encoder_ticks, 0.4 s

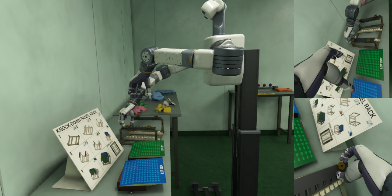R joints 72 17 -101 74 54 -38 38, 617 17 953, -1 -1 -100, 80 60 -1, 33, tips 15 22 124, 23 70 125, 6 71 125, -9 40 65, -21 39 59. L joints 55 77 -51 116 96 -61 -17, 476 294 1174, 0 -1 -100, -64 77 0, 96, tips 15 12 123, 21 -106 124, 4 -106 125, -13 -107 122, -28 -104 102. Torso joints 873. Base. Camera 357 1312 1336, 10 -98 -16, -99 -9 -5
2864,2244,896,2891,2659,1613,2480,33,15,22,124,23,70,125,6,71,125,-9,40,65,-21,39,59,2672,2929,1465,3364,3135,1354,1857,96,15,12,123,21,-106,124,4,-106,125,-13,-107,122,-28,-104,102,873,0,0,2048

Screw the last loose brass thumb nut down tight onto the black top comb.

2852,2233,936,2769,3114,1646,1772,33,15,23,124,23,70,125,6,71,125,-10,40,66,-21,39,59,2672,2928,1465,3364,3135,1354,1857,96,15,12,123,21,-106,124,4,-106,125,-13,-107,122,-28,-104,102,873,0,0,2048
